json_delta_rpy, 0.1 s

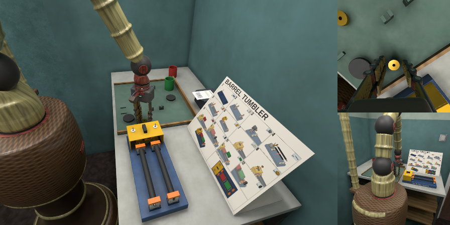R 488 79 32, 0 0 -100, 87 -50 0, 41. Base. Camera 461 -590 604, 17 77 -62, 98 -18 4

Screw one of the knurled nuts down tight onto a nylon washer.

{"arm": {"grip": 0.12}}
